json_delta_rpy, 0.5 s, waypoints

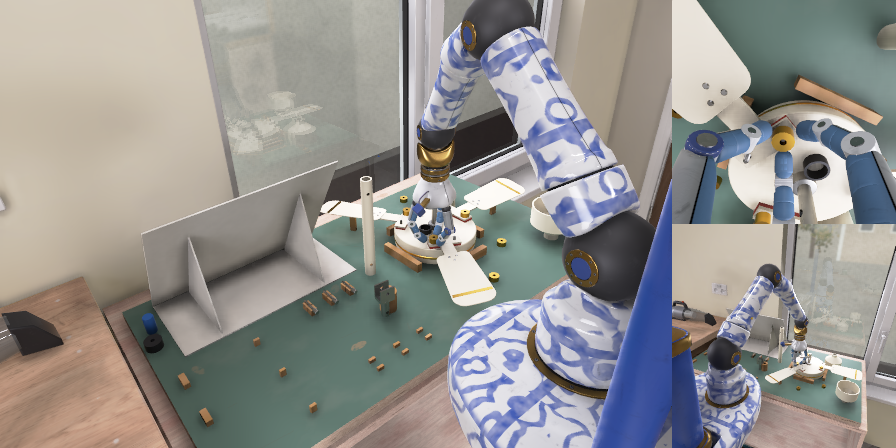R 503 -147 101, 0 -1 -100, 100 -10 0, 27, tips 0 -21 146, 18 11 147, -19 10 147. Base. Camera -174 554 733, 72 -47 -52, -58 -81 -8

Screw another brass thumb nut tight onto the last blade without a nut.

{"arm": {"position": {"x": -0.5, "y": 0.0, "z": 0.5}, "rotation": {"roll": 0.4, "pitch": 0.1, "yaw": 63.8}, "thumb": {"thumb_x": 0.0, "thumb_y": -0.2, "thumb_z": 0.1}, "index": {"index_x": 0.2, "index_y": 0.1, "index_z": 0.1}, "middle": {"middle_x": -0.2, "middle_y": -0.3, "middle_z": -0.4}}, "base": {"forward": -0.1, "left": -0.1, "turn_left": 0.0}}
